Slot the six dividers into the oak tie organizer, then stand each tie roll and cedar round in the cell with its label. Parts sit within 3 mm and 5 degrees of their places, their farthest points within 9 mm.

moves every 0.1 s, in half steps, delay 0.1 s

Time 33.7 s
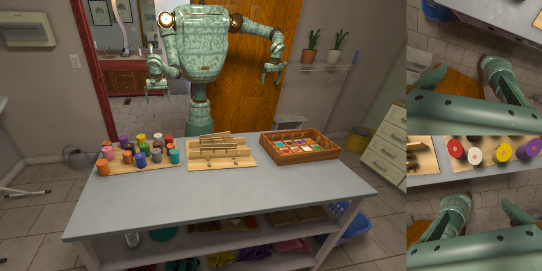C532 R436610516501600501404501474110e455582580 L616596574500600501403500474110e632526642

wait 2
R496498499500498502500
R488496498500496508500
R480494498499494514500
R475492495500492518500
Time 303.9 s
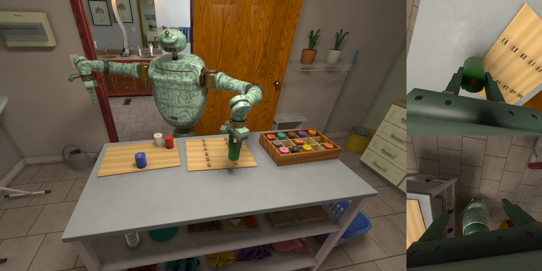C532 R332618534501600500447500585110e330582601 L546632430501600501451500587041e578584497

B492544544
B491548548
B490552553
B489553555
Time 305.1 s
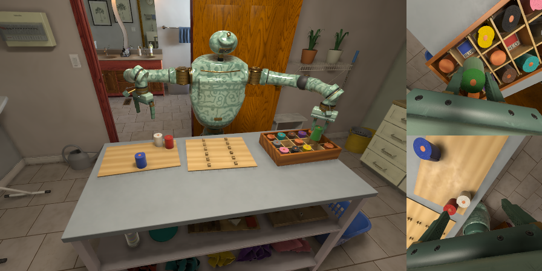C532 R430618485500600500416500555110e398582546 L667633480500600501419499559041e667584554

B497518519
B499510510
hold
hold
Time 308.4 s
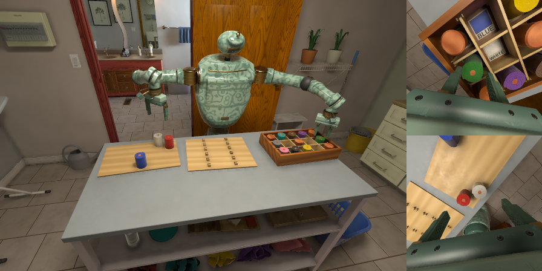C532 R441618483500600500414500551110e404582543 L675644487500600500416500554050e673588559

L410476460502488501500
L402492458502486501500
L402498460500484500500
L402498460500484500500e472490445
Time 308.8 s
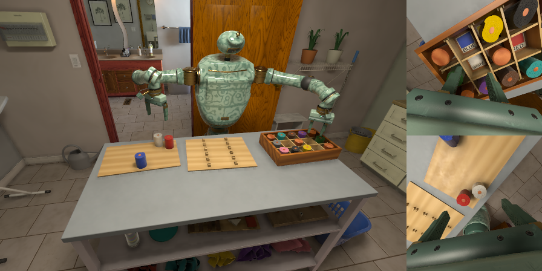C532 R441618482500600500414500551110e404582543 L656639479500600501411500546050e669587548

L402500460500484500500
L400498457500484500500
L402498458499484502500
L402498458499482502500
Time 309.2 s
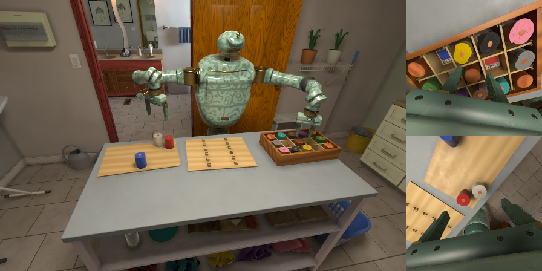C532 R441618482500600500414500551110e404582542 L635639470501600501406500535050e660585535

L402500458500482500500
L400500457498484499500
L402500460497484501500
L403498460497484501500
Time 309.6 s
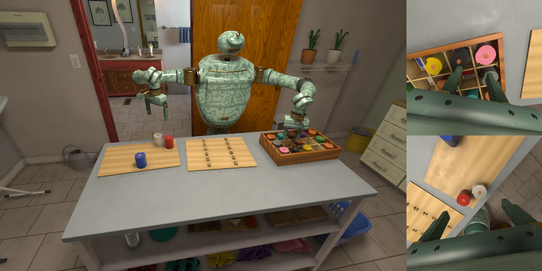C532 R441618482500600500414500551110e404582542 L614639461501600501403501522050e647584522

L402498458500486500500
L402498458500486500500
L411500463498488499500
L422498469497490501500
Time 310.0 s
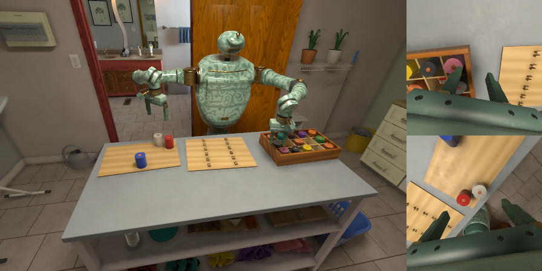C532 R441618482500600500414500551110e404582542 L593639452501600501401501511050e630583512

L435498473497492501500
L449498477
L466500487
L485500495500500500500
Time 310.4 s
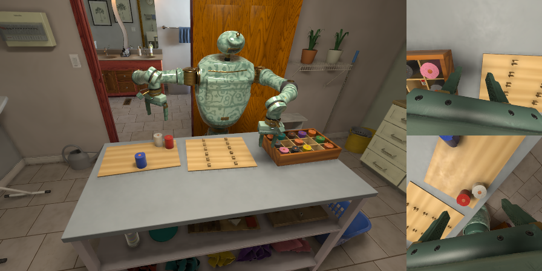C532 R441618482500600500414500551110e404582542 L580639446501600501400501507050e618583508

hold
hold
hold
hold
hold
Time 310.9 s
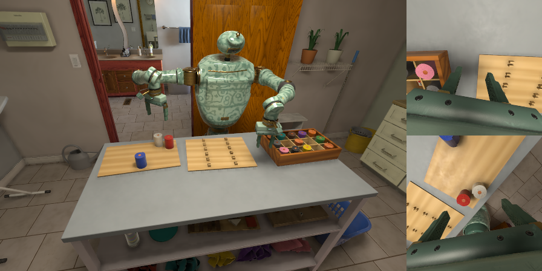C532 R441618483500600500414500551110e404582543 L580639446501600501400501507050e617583507

L502498501
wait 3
B500498498
B501491491
L499498502 B503482481
B504472471
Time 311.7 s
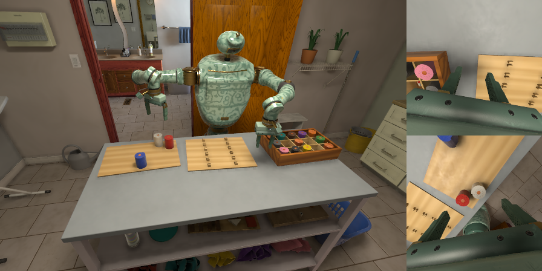C532 R437617484500600500415500552110e400582545 L576639445500600501400500508050e612583504

B505463462
B505455455
B505450450
B506444444
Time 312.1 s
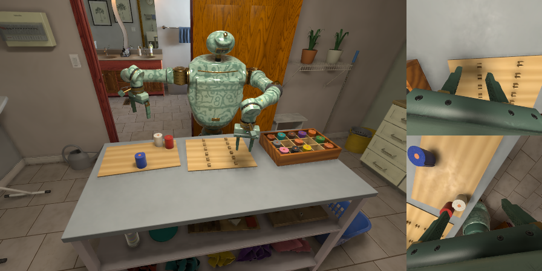C532 R409618491500600500421500562110e377582558 L542639436500600501402500520050e582583491

B506442441
B506440439
B506441440
B506443443
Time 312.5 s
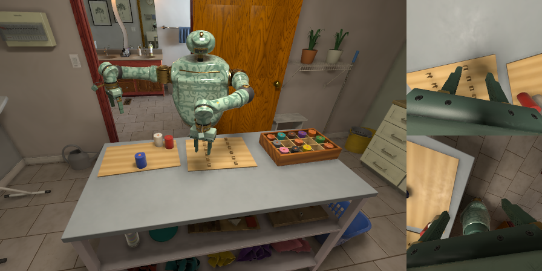C532 R368618509500600500434500575110e349582581 L489639432501600501407501537050e538583478

B505447446
B505452451
B505459458
B504468468
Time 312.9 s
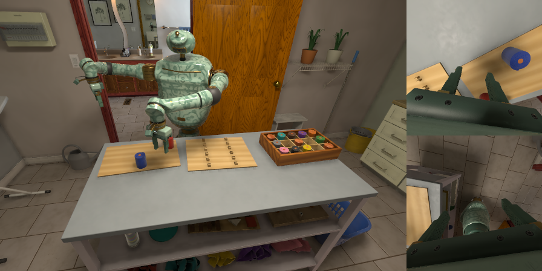C532 R335618531501600500446500584110e328582603 L443639436501600500414501551050e501583474

B503477477
B502487486
hold
hold
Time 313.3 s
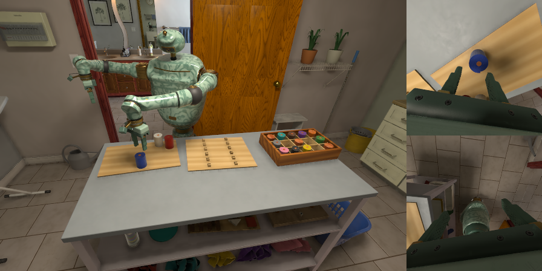C532 R324618541501600500451500587110e323582611 L425639440501600500417501556050e489583474

hold
hold
hold
L492518502500500500512
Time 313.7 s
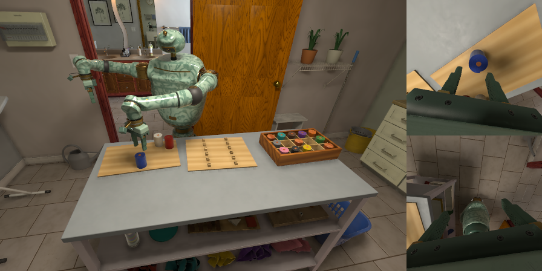C532 R324618541500600500451500587110e323582611 L426639439501600500417501556050e490583474

L486536503
L486542503
L492538502
L498522500
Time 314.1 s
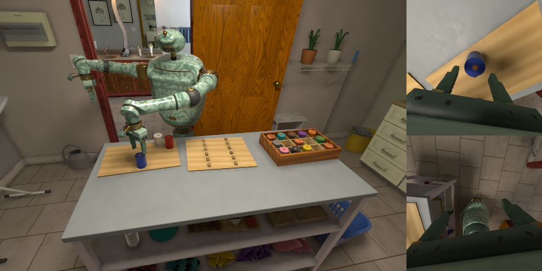C532 R324618541500600500451500587110e323582611 L424646440501600501417501556062e486588475

hold
hold
hold
L500510500500500502500
L502522500
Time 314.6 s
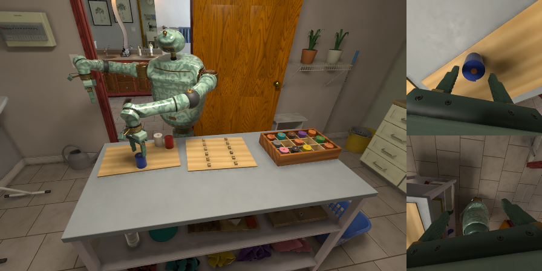C532 R324618541500600500451500587110e323582611 L424648440501600500417500556062e486589475

L502532500
L502532502
L500530502
L500526502
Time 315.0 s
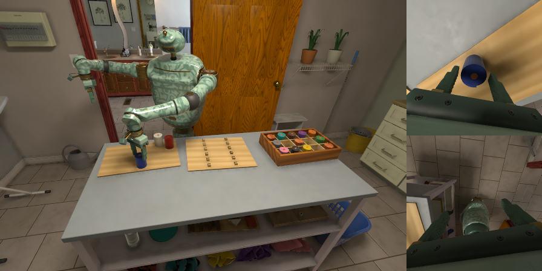C532 R324618541500600500451500587110e323582611 L424655440500600501417500556062e486593475

L500514500
hold
hold
hold
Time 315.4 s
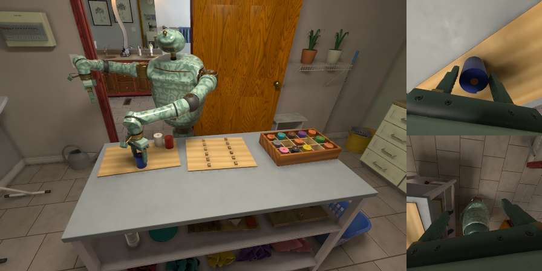C532 R324618541500600500451500587110e323582611 L424658440500600501417500556062e486594476

L500500502500500500479
hold
hold
L502498500500500500497
hold
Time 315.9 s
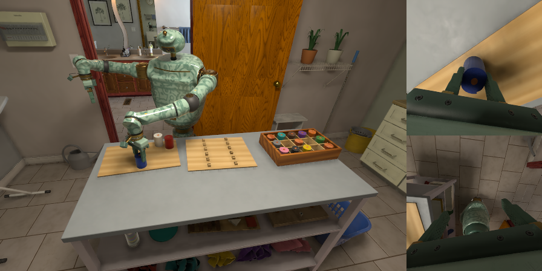C532 R324618541500600500451500587110e323582611 L424658440500600501417500556039e486594476

hold
hold
hold
L500476502
L500450502
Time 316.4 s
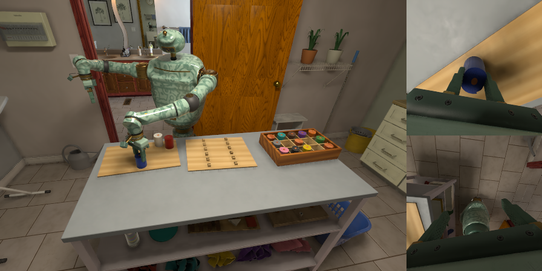C532 R324618541500600500451500587110e323582611 L424657440500600501417500556039e486593475

L502422500
L508408498500502500500
L529410494500506500500
L558424485500510500500
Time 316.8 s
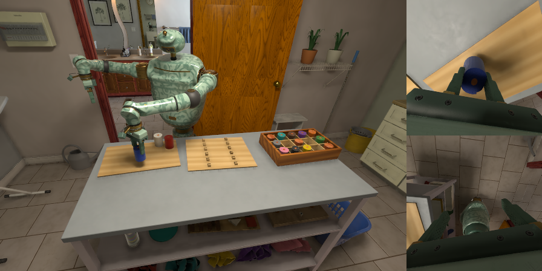C532 R324618541500600500451500587110e323582611 L425641439500600500418500557039e490584474

L584454480500514500500
L599482474500516500500
L605496473502518500500
L607500473502518498500
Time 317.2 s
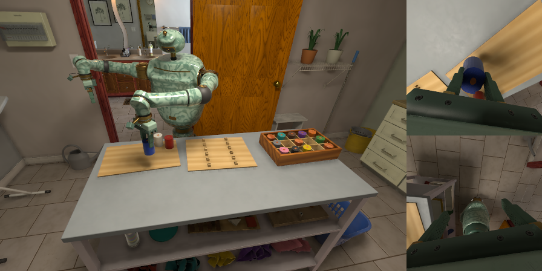C532 R324618541500600500451500587110e323582611 L443632434499600500424500565039e508582471

L607500475500520498500
L605500475500520500500
L607498473500520500500
L605500473502520498500
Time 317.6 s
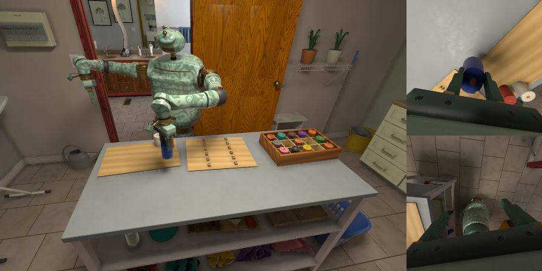C532 R324618541500600500451500587110e323582611 L466633429500600500435500576039e526584472

L605500473502520498500
L605498473500518500500
L605498473500518500500
L601500476500516498500
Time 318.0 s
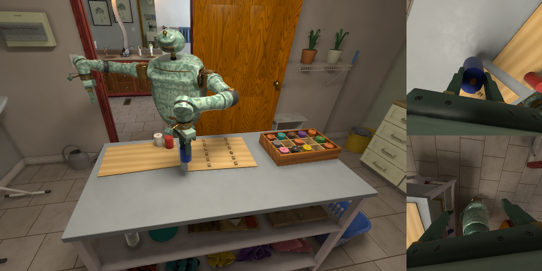C532 R324618541500600500451500587110e323582611 L488632423500600500446499584039e539585475

L589498479500514498500
L578498481500512500500
L562500484500508500500
L546500488
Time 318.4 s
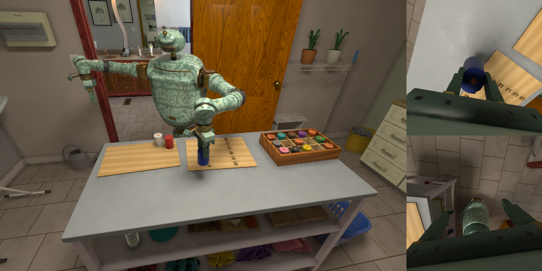C532 R324618541500600500451500587110e323582611 L507633418500600501455499589039e546586478

L525498493
L508498498
hold
L500498502
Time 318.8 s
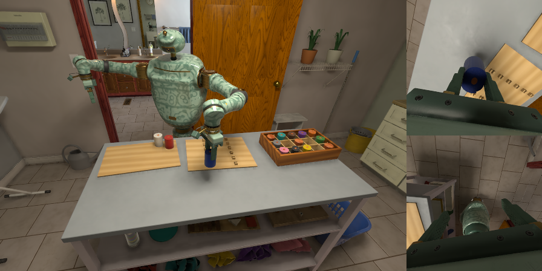C532 R324618541500600500451500587110e323582611 L511633417500600501456500590039e547586479

hold
B499505505
B498512513
B497521522
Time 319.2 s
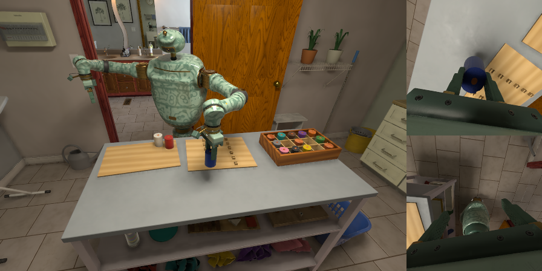C532 R325618539501600500450500587110e325582608 L513632417501600501455500589039e551586480

B495530530
B493537537
B492544545
B491549550
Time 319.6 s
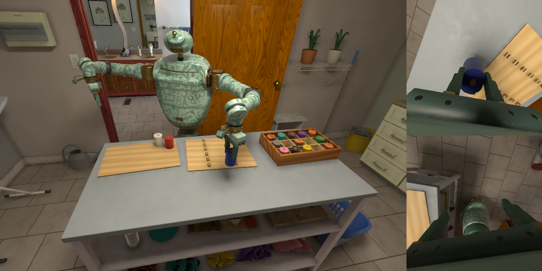C532 R345618524500600500442500581110e339582591 L544632420501600501446500584039e577586487

B490552553
B489554556
B488556558
B488556557
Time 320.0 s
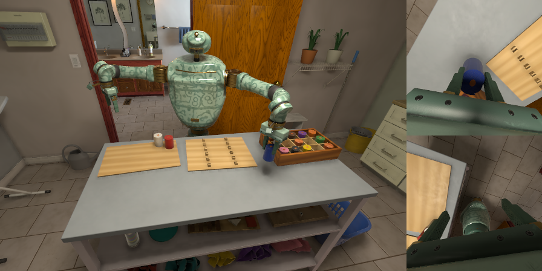C532 R380618503500600500430500571110e364582567 L592632433500600501433500575039e616586505

B489553554
B491549551
B492544546
B493539540
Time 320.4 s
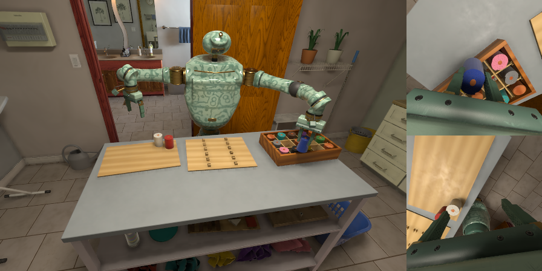C532 R417618488500600500419500559110e389582550 L638633452500600501422500563039e648586526

B494532532
B496524525
B497515516
hold
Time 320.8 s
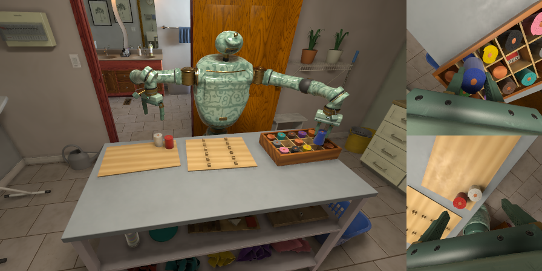C532 R439618482500600500414500552110e403582542 L663633467500600501417499556039e663586539

hold
hold
hold
hold
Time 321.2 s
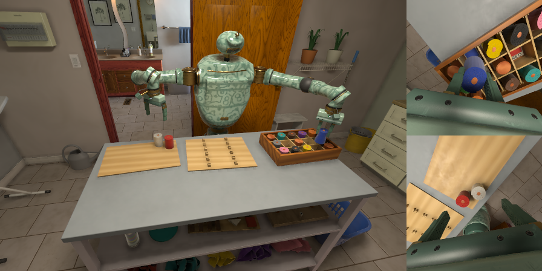C532 R439618482500600500414500551110e403582542 L663632467500600501417500556039e663586539

hold
hold
L502514501
L506530500
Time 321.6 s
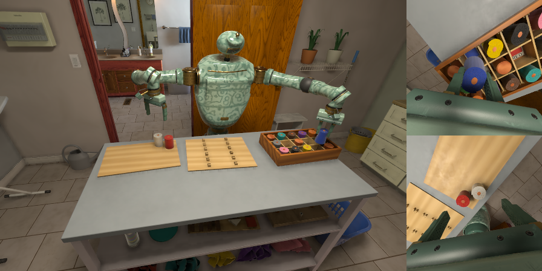C532 R440618482500600500414500551110e404582542 L663633467500600501417500556039e663587539

L506548500
L502556501
L500560500
L500560500
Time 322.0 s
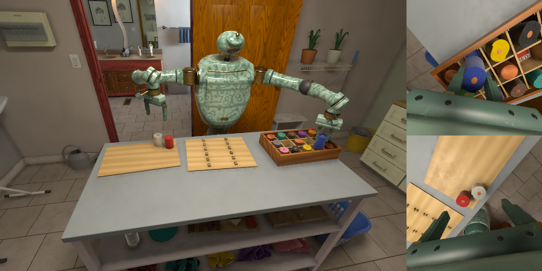C532 R440618482500600500414500551110e404582542 L664643467500600501417499556039e663592539

L499554502
L499546502
L499534502
L499524502
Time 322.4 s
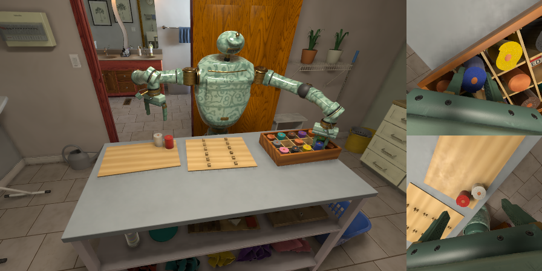C532 R440618482500600500414500551110e404582542 L664655467500600501417499555039e662597539

L500512500
hold
hold
L499500502500500500509
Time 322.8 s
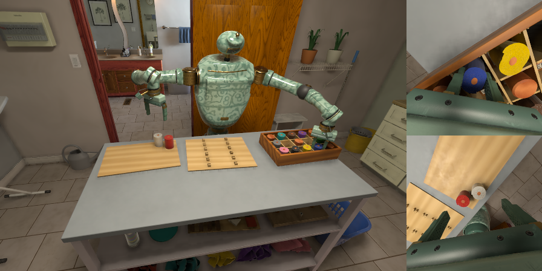C532 R440618482500600500414500551110e404582542 L664657467500600501417500556039e662598539

hold
hold
hold
L500494500
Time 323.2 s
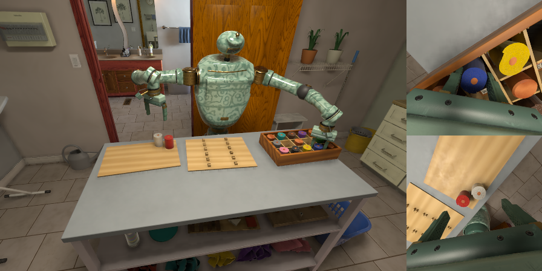C532 R440618482500600500414500551110e404582542 L664657467500600501417500556048e662598539

L500474500
L497452501
L487430507
L469422511500498500500
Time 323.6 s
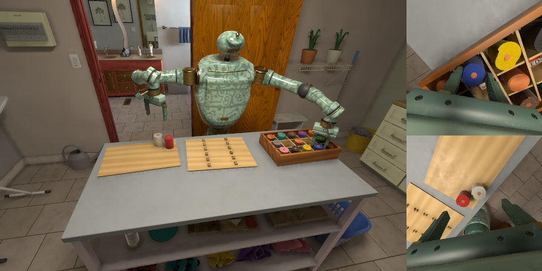C532 R440618482500600500414500551110e404582542 L663648468500600501417500556048e663594540

L441438521500496500500
L415462530500494500500
L403484536500494500500
L394496538502494501500
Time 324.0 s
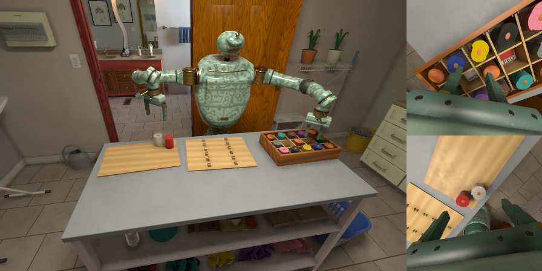C532 R440618482500600500414500551110e404582542 L647639473501600500415501553048e666590543

L394500538501492503500
L394500538501492503500
L396500538501494503500
L394500536502494501500
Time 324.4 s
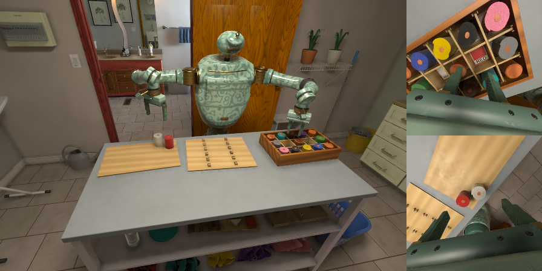C532 R440618482500600500414500551110e404582542 L625639481501600500412501548048e665588541

L394500536500492500500
L396500536499492502500
L396500538501494503500
L398500537501494503500
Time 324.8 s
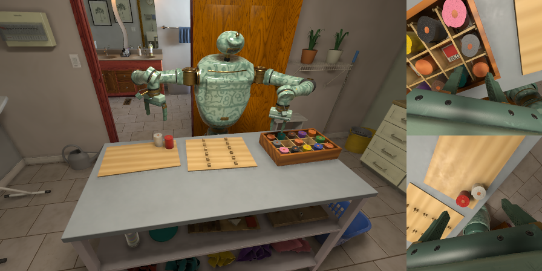C532 R440618482500600500414500551110e404582542 L603639488501600500410501543048e659586533

L408498532
L422500528500496500500
L438500522
L453500517
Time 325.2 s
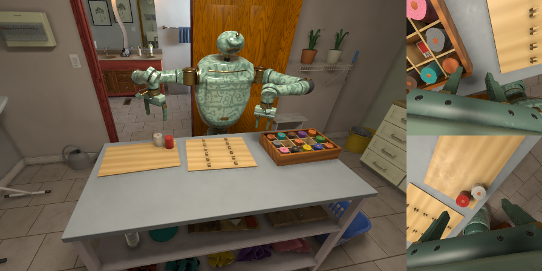C532 R440618482500600500414500551110e404582542 L586639494501600500409501540048e651584525

L476498509
L492498504
hold
hold
hold
